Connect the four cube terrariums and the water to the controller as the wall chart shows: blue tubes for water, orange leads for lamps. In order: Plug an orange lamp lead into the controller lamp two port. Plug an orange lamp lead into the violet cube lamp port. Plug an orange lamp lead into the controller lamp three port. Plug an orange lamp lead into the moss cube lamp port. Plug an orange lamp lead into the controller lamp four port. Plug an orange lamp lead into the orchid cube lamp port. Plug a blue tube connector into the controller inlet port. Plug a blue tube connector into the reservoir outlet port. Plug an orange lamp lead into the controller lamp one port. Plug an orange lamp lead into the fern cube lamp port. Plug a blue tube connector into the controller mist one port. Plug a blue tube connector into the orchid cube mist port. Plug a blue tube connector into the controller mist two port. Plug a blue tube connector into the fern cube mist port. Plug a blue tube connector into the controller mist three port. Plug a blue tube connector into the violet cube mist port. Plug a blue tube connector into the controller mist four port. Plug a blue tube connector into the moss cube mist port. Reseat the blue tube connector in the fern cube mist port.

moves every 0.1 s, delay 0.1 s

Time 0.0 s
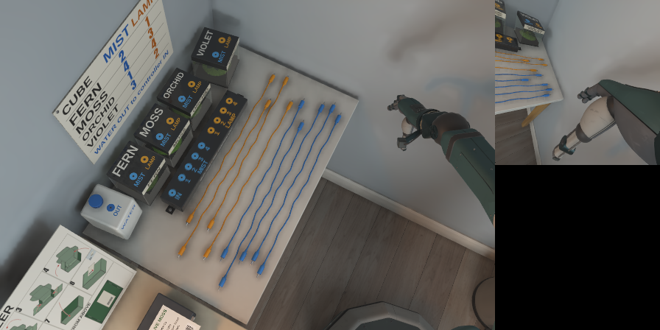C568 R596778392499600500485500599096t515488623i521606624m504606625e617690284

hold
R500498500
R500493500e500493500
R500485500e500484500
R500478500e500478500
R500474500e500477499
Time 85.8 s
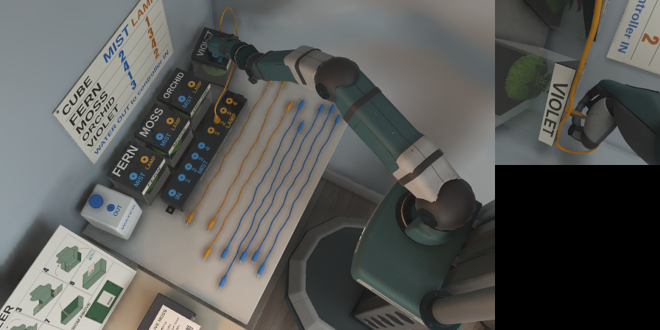C568 R475807485500544590400495502001t516535606i519557608m507545562e545719391

Rt499491500i499511499m500499503
Rt500490501i499512499m500499506
Rt501495500i499508500
Ri499502500m500500506
Rt501501500i500499501m500500506
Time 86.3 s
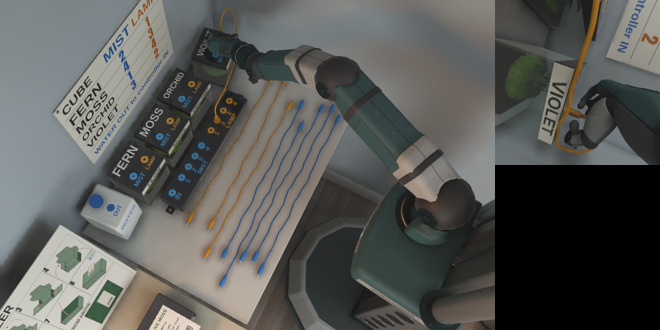C568 R475806485500544590400495502017t516524606i517569607m507544567e545719391

hold
Rm500499503
hold
R500499498t500501500m500500501
R500494488500499500500t500502499i500497499
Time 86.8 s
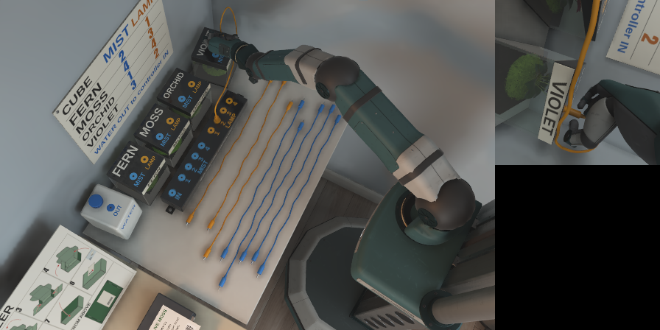C568 R475806485500544590400495502015t517526606i517568608m507543574e545719391

R500488476500498500500t500501500i500499500
R500482464500497500500t500503499i500497499m500500499
R502478457500496500500t500499500i500500501m499500500
R506475456500496500500t500502499i500497499
R513475459499497500500t500500501i500501500m500500501
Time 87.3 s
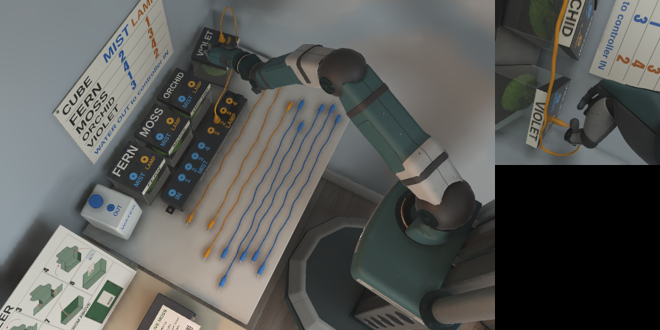C568 R476798468495544590400495497013t517527606i517566608m506544574e544705386

R527487472496501500500
R540503486492506500500
R545517498489509501500
R545524505489510501500
R545527508489511501500
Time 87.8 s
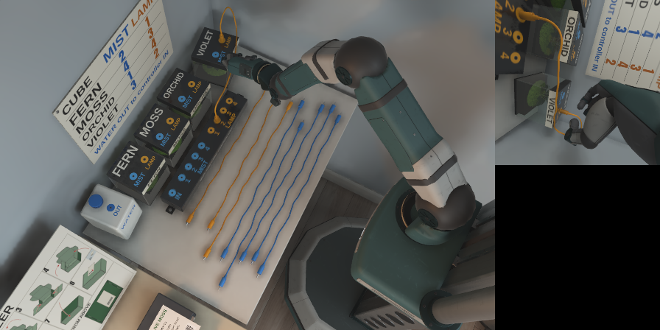C568 R493798459500554584400494504012t517528607i517567608m506544574e549690382

R545528509489511501500
R545528509489512502500
R545528508489512502500
R543530508489512502500
R539532508491511502500
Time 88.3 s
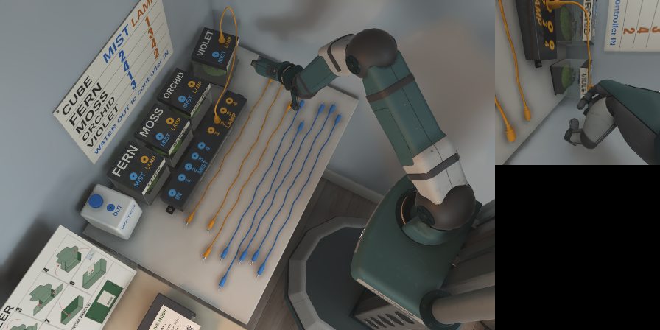C568 R516813462515570570404494526012t517528607i517567608m506544574e556694390

R530535506493509501500
R520536504495506501500
R511529502
R504521500
R501512500
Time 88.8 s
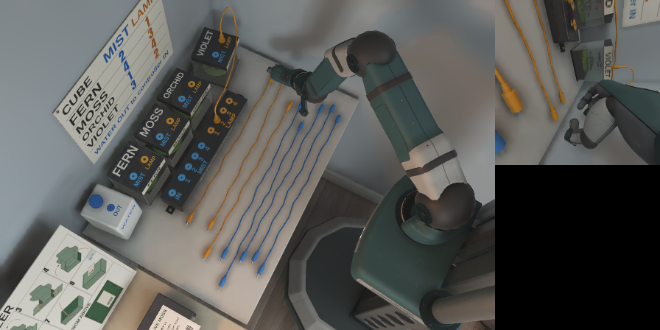C568 R528830465521576561407496538012t517528607i517567608m506544574e560705397

R500506500
hold
hold
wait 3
R501504502499500499500t501501500i500499500
R503509504t501505498i501496498m500500498
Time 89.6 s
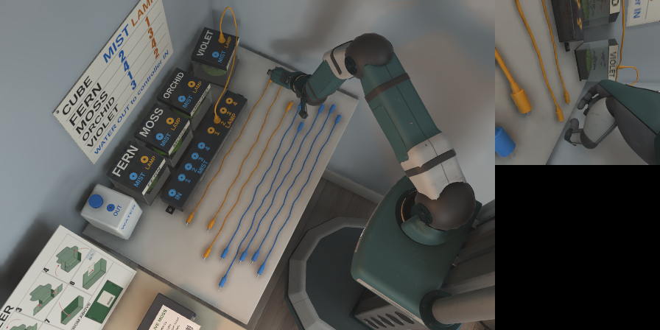C568 R528833465521576561407496538012t517528607i517567608m506544574e559708398

R503515505t500502499i500499499m499500500
R502517505500500499500t500505498i500496499m500500498
R502517503t501506498i501494498m500500497
R501515501t501506498
R500511500t500496502i500502502m500500502
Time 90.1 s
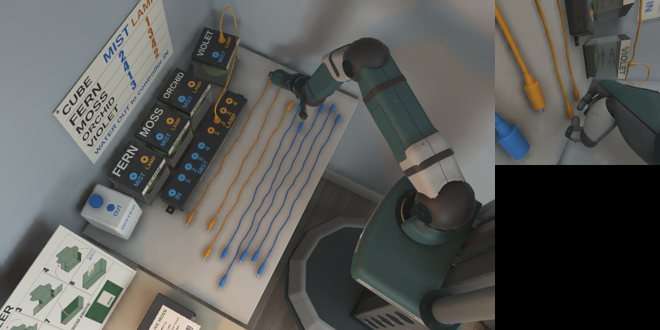C568 R529840467523577560407498538005t518533605i518563606m506544572e559715400

R500507500m500500502
Ri499505503m500500502
R500502500i499502501m500500502
Rt500497501
Rm500500501
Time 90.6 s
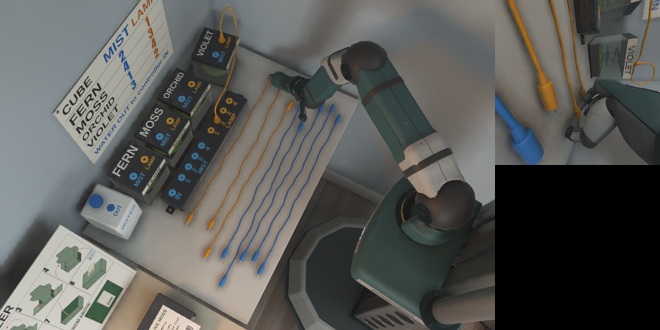C568 R529843467523576560408498538008t517531606i518564608m506543573e559718400

hold
hold
Rt501503501i501496501
hold
Rt501504500i501495500
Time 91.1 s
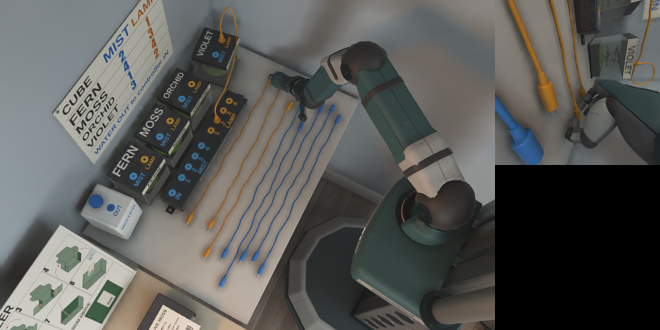C568 R529843467523576560408498538009t517530606i518564608m506543574e559718400

R501502499499500500500t500503500i500494500
Rt500503500
Ri500495500
R501502500500500500500t501500499i501497498
Rt501506496i502492495m500500497
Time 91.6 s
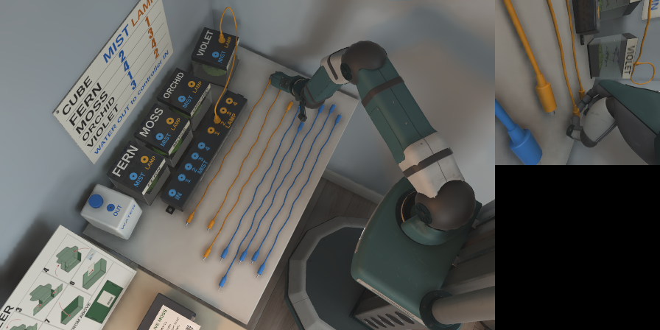C568 R529843467523577560408498538002t517534607i518559609m506543574e559718400

Rt502512493i503487492
Rt502514493i503487492m500500497
Rt502515492i503485492m500500497
Rm500500497
Rm500500497
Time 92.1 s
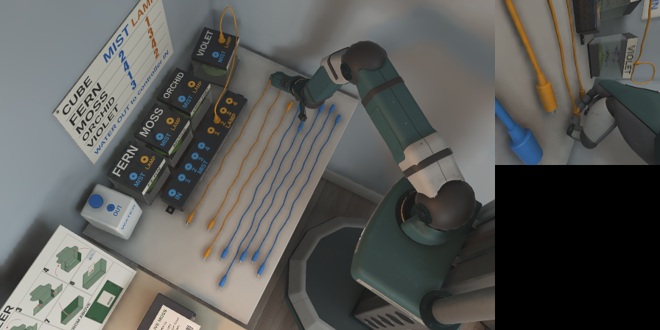C568 R529843467523577560408498538001t517534606i518558608m506543571e559718400

Rm500500497
hold
R501500500i503485491m500500497
R501488499
R500474498499501501500m500500497
R496460494497504507500t502512494i502489494m500501498
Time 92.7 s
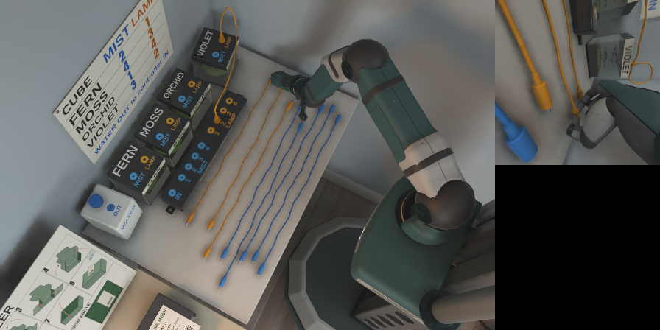C568 R529840467523577560408498538001t518534606i519557608m507544565e559716400

R493454488495508512500t501507496i501493496m500501498
R492459484493511517500
R491468481492513519500t501509495i499491494m500501499
R489475480491513520500t501511494i500490494
R488479479491513521500t502512493i502488493
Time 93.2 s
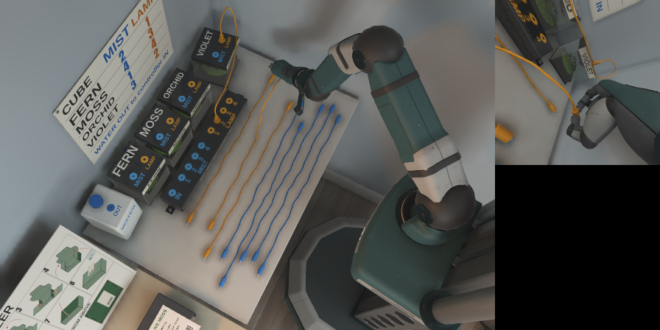C568 R525820458511587547419480555002t518534606i518557608m506545563e560697394

R486484477490513521500t501511494i502489494
R484487475490512521500t501512493i502488493
R481491474490511521500t501514492i503487492
R480493474490510521500t501515491i503486491
R480494474489510521500
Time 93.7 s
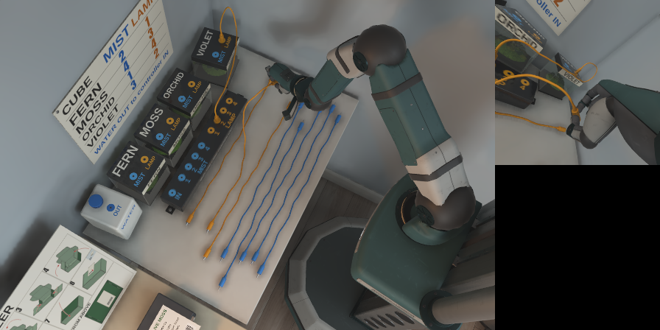C568 R516813445484594530444466576002t518534606i518557608m506545562e558689388

R480494473488510521500t502515491
R479495473488509521500
R479496474487509521500
R477499478487509521500
R475502483486509520500
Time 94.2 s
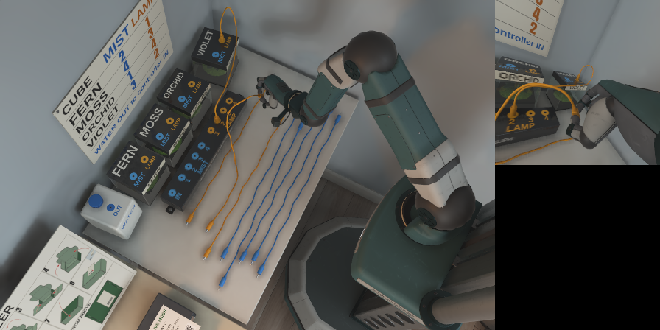C568 R505810431454587515472470591002t518534606i519557608m506545562e553688383

R472506491486509520500
R469509497486509520500t501514492i502487492
R468513500486509520500t501515492
R467516503486509519500t501515491i502486491
R468522508489507515500
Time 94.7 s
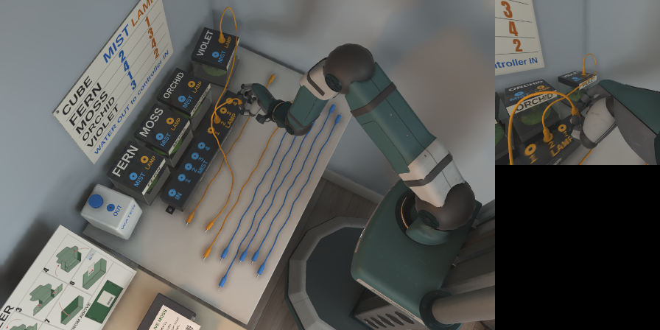C568 R488814427427568504496489599002t518534606i521557608m506545562e545696382

R472526512492504510500
R481524511496502505500
R489518509
R495510506
R498505504500500500500t502514493i502487492
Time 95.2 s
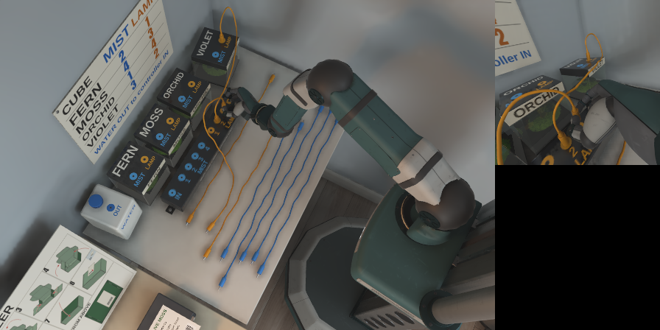C568 R476825431419559502502500600002t517534606i519557608m506545562e539711384

Rt502509495i501491495
Rt502507496i501493496
hold
hold
hold
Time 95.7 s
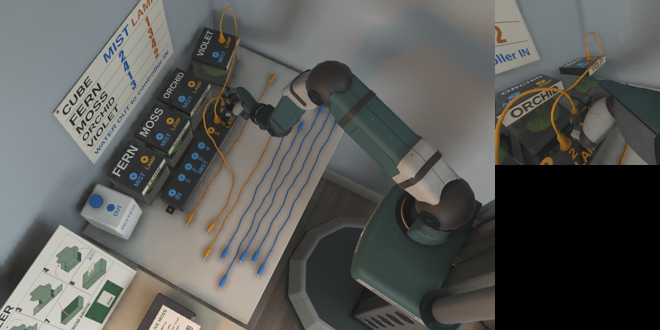C568 R476825432419559502502500600002t518534607i519557608m506545562e539713384

hold
R501505500503499500500
R501510500505498500500
R501510500504499500500
R500506500
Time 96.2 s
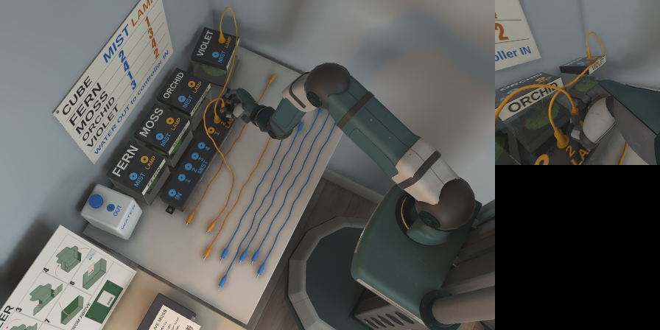C568 R476828432419559503501495600002t518534606i519557608m506545562e538716384

R500504500
R500504500
R500505500
R500505500
R500504500500500500500t500509495i501491495
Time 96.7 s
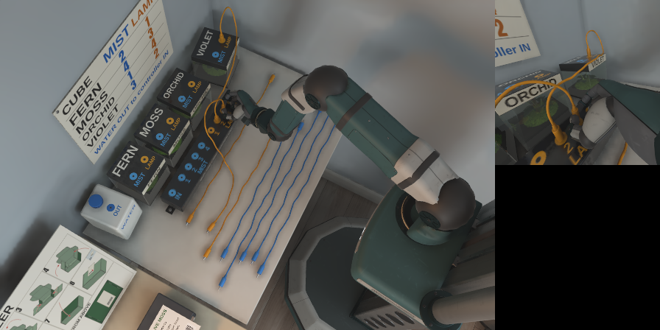C568 R476830432419558504501495600002t519534606i519557608m506545562e538719385

Rt499511494i501490494
Rt500512493i502488493
Rt500514492i503487492
Rt500515491i503486491
hold
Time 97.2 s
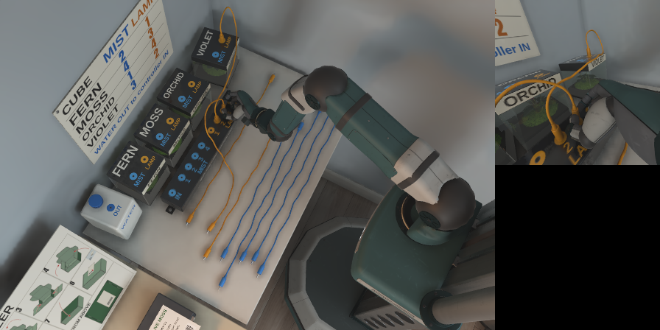C568 R476830432419558504501494600002t520534606i518557608m506545562e538719385

R500503499t500517490i504485490
R500505499t500518490i503484490
R500507499
R500508499
R500509499
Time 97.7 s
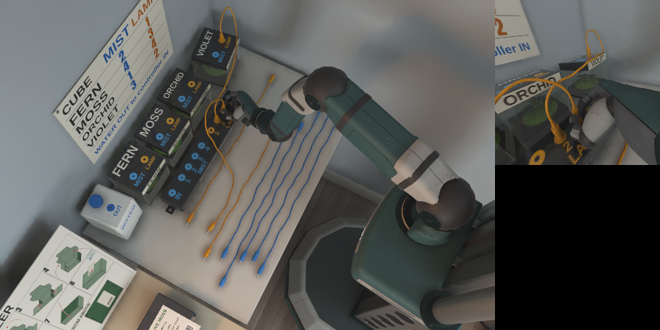C568 R476831432419558504501494600002t520534606i519557608m506545562e538720385

R500510499
R500510499
R501509499
R501508499
R500506499
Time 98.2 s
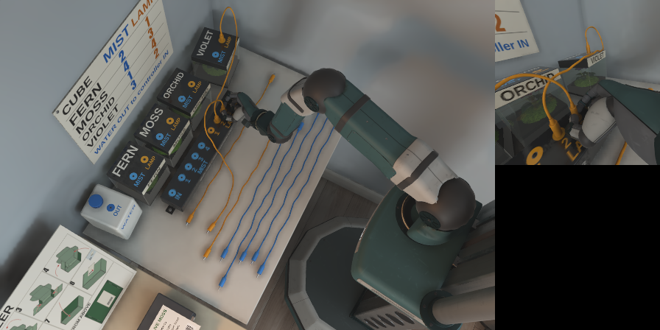C568 R476833432419558504500494600002t521534606i519557608m506545562e538722385

hold
hold
R500500499t499509495i501491495
R500497499t500501500i500499500
R500497499t500498500i500502500
Rt501495501i500504499
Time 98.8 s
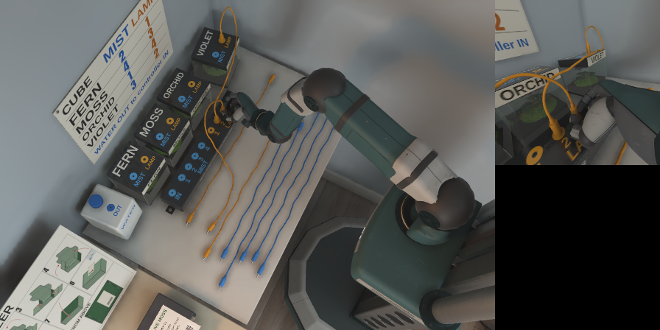C568 R476833432419559503500495600002t520534607i518557608m506545562e538721385

Rt499490500i499511499m500499503
Ri499511499m500499506
Rt497496500i499507500m500500507
Ri499501500m500500506
Rm500500505
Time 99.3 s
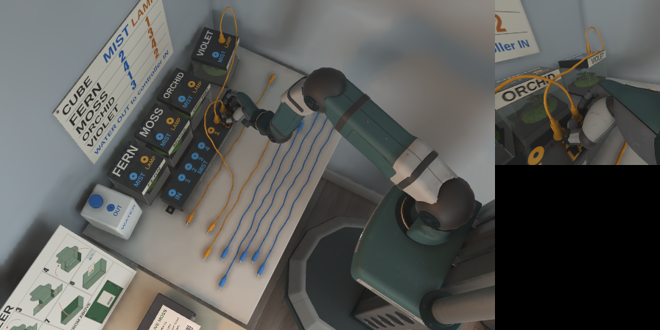C568 R476832432419558503500495600017t519525607i518569607m506544568e538721385

Rt499500499m500499504
Rm500499503
hold
R502498500
R511492499500501500500t500503499i500497499
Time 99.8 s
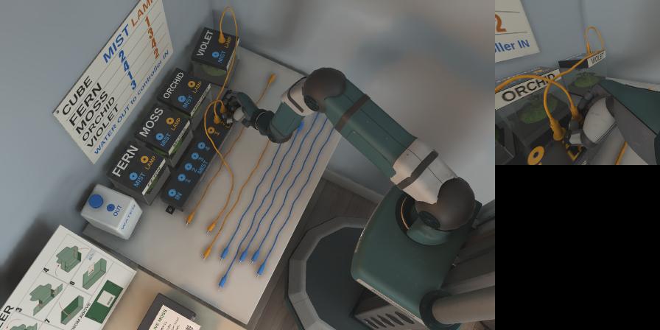C568 R476832432419558503500495600015t517525606i517568607m506543574e538721385

R521485498501502500500t500501500i500500501
R531477497501504500500t500503499i500497499m500500499
R538472495500505500500t500499501i500500501m500500501
R539469492500505500500t500502500i500497499m500500499
R536469486500504500500t500500501i500501501m500500501
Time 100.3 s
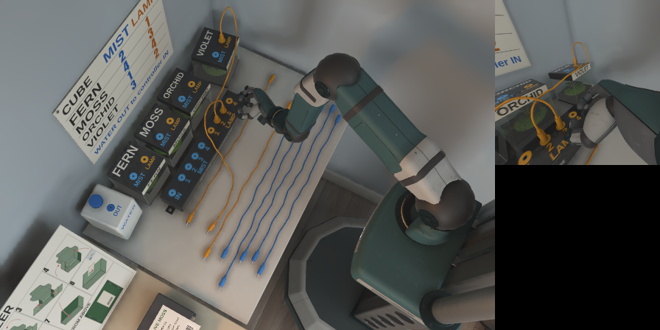C568 R491822430419558509506494600012t517527606i517566608m506543574e542710386

R524472473500500498500
R509476462500495496500i500501500
R496480455500491495500
R488484452500489494500
R483486451500487493500
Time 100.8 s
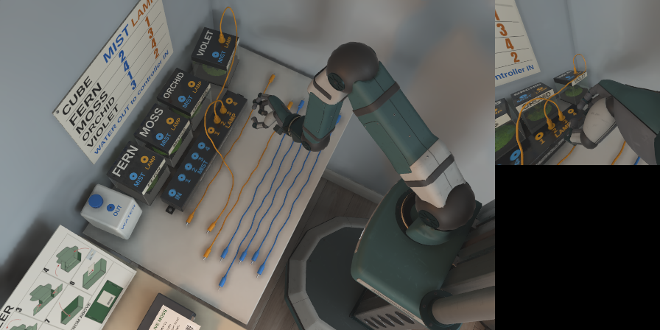C568 R499809414422563504500494600012t517528607i518566607m506543574e546693381

R481487451500486493500
R481489451501486493500
R481493450501485494500
R480500450501485493500
R479507451501485493500
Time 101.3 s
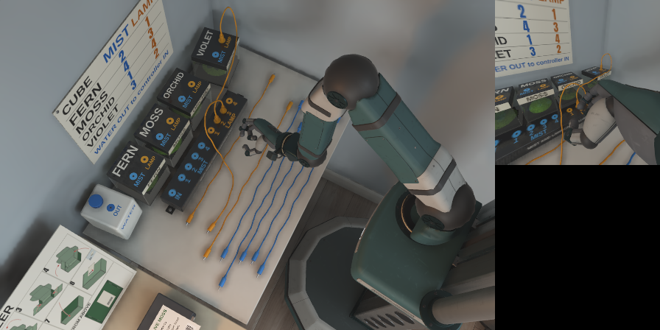C568 R492804388432572487474493596012t517528607i518566607m506543574e542683367

R479513452501485493500
R480518454501485494500
R480521455502485494500
R480523455502485494500
R481525457502486494500
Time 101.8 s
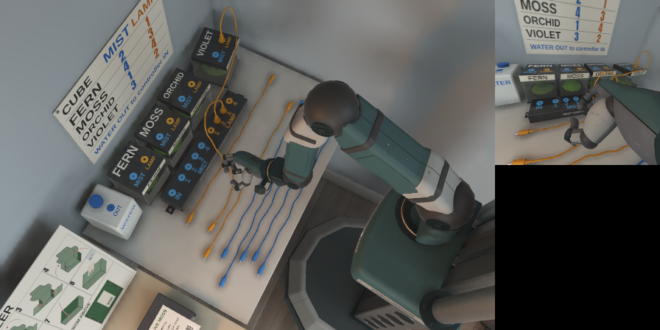C568 R482813364447580473449495586012t517528607i518566607m506543574e533685354

R483527460502487495500
R487532469501490496500
R491534478501493497500
R496529489
R499520496500499500500
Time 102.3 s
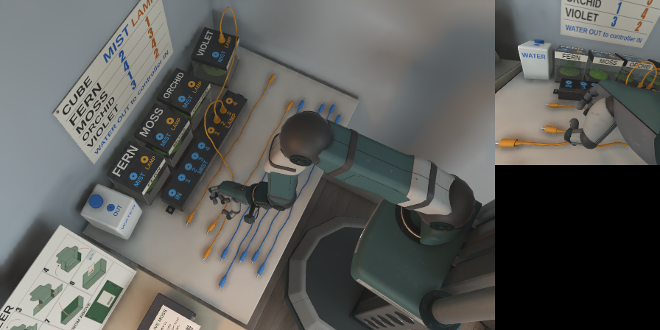C568 R476829347459585467433497574012t517528607i518566607m506543574e523697345

R500511499
R500505500
hold
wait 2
R500500500
hold
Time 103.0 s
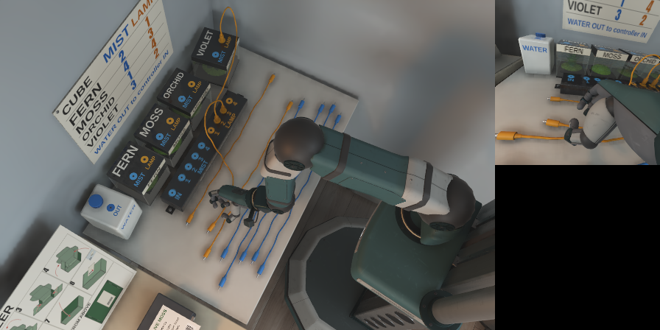C568 R476834347459585466433497574012t517528607i518566607m506543574e520703345

hold
R497502496500499500500
R494504492500498500500
R492506488500497500500
R491507485500496500500
R491510485501496500500
R491513488501496500500
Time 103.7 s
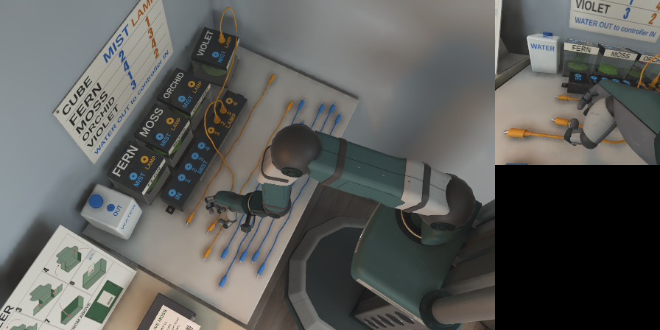C568 R473836342460585465430497571012t517528607i518566607m506543574e519706342

R495515492500498500500
R498514496
R499511499
R500507500
R500504500
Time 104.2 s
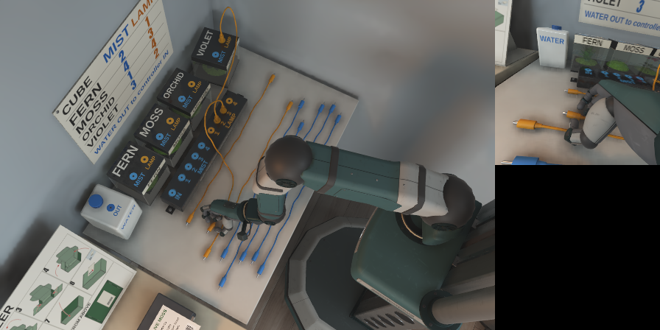C568 R471843338462585464428497569012t517528607i518566607m506543574e516713339

hold
hold
Rt500505500i500495500
R500502500
hold
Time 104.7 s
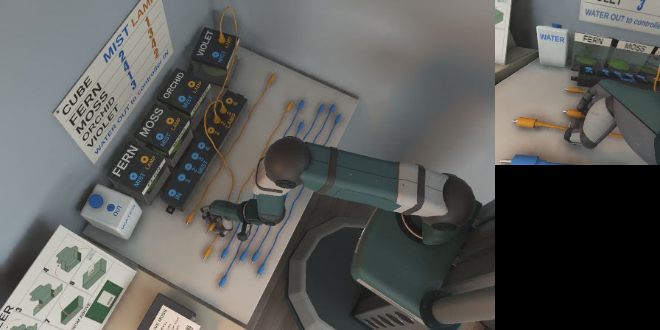C568 R471844338462585463428497569011t517528606i517566607m506543574e516714339

Ri501495500
Ri501495500
Rt499498500
Rt499497500i500495500
R500501501t499503499i500497499
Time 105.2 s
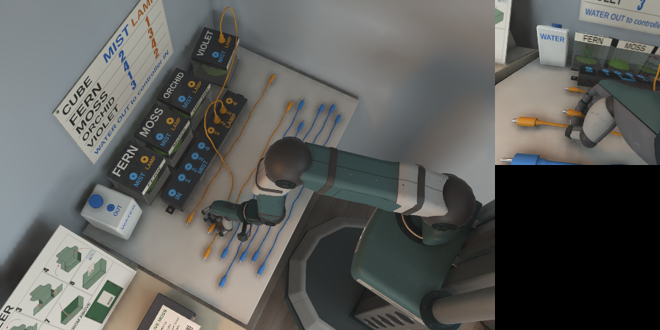C568 R471844338462585463428497569004t518532606i519558608m507543574e516714339

Rt500509497i501493496m500500497
Rt501516494i503488492
Rt501516492i503487491m500500497
Rt501516492i503487492m500500497
Rm500500497
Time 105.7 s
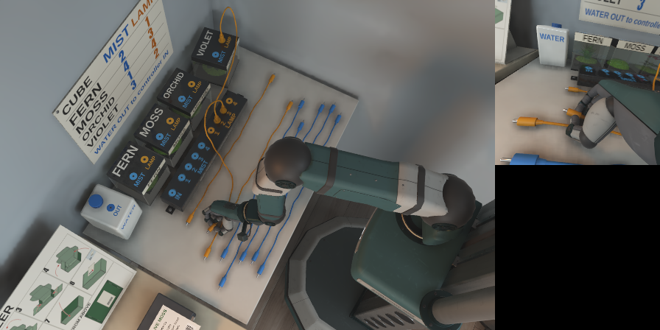C568 R471844338462585464428497569001t519534606i519556607m507543571e516714339

Ri503486492m500500497
Rm500500497
hold
R499498500t501516491m500500497
R499487500
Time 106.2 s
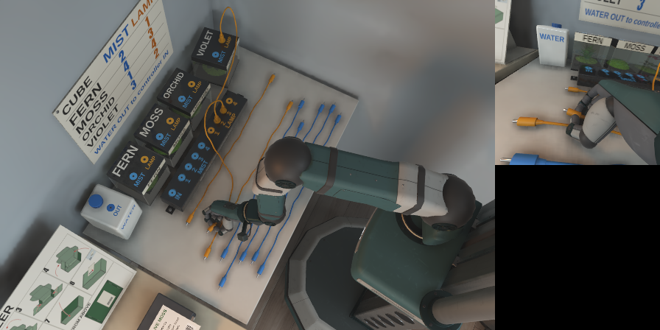C568 R471844338462585464428497569000t519534606i519556607m507543567e516714340

R500473501501499501500t501514492i503487492m500500497
R503458504505496500500t500510495i502490495m500501498
R504449506510493500500t500507497i502493497m500501498
R505446509515490500500t500508496i502492496m500501499
R507448512519487500500t500510495i501490495m500501499
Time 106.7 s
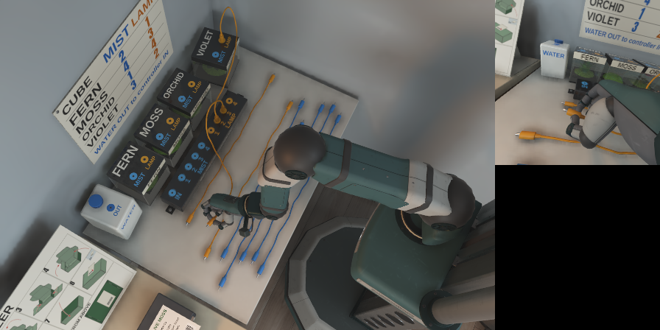C568 R472828340463587468424491565001t519534606i519556608m507544563e521698340

R508451513521486499500t500512494i501489494
R508453514521486499500t501513493i502488493
R505456518522487498500t501515492i503486492
R502462524523488498500t501516491i502485491
R498469533523490498500t501515492i502487492
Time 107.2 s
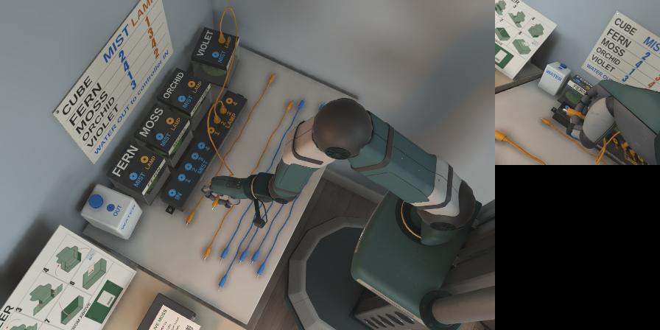C568 R475802349468595495412472538001t518534607i519556608m507545562e536675340

R494476541524491497500t501510495i502490495
R491480545524492496500t501508496i501492496
R491482547524492496500t501510494i501490494
R490483547524492495500t501512493i501489493
R489486546524492494500t501514492i501488492
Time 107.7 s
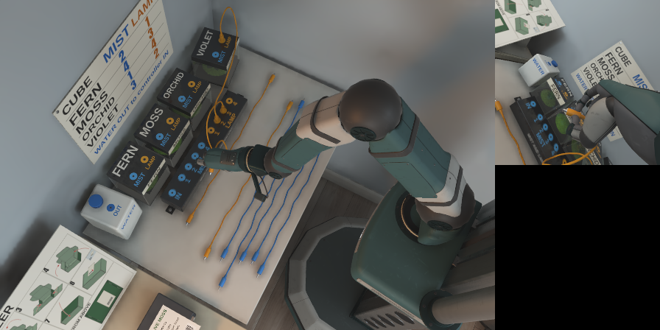C568 R472789371470591530406466508001t519534607i520556608m507545562e545668345

R484491544524492494500t501515491i501486491
R479497541524491494500t502517490i502485490
R473503537523490494500
R469508534523490494500t502516491
R466512532523490494500
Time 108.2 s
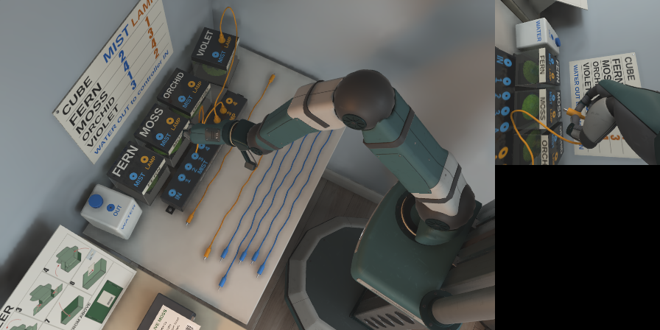C568 R461785393471573562404479480001t519534606i519556608m507545562e542673352

R465514530522490494500
R465516527518492494500
R468518524513494496500
R476517517508497498500
R484514509
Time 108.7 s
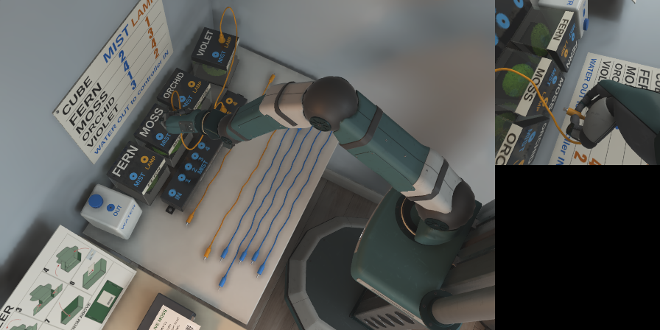C568 R443792409467551579408499462001t519534606i519556608m507545562e532689358

R491508503
R495504500t501514492i503487492
Rt501510495i502491495
Rt500507496i501493496
hold
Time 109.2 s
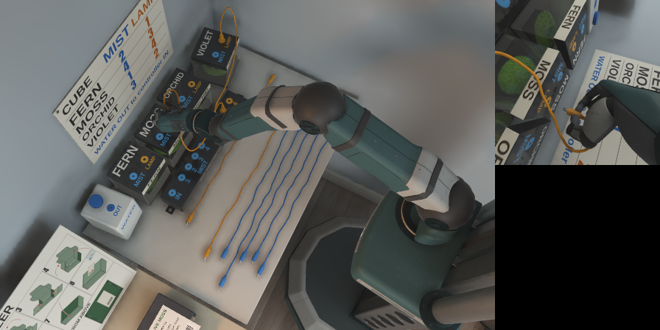C568 R438796412466549580408500461001t519534606i519556608m507545562e529695360

hold
hold
hold
R500504500501500501500
R501509500502500502500
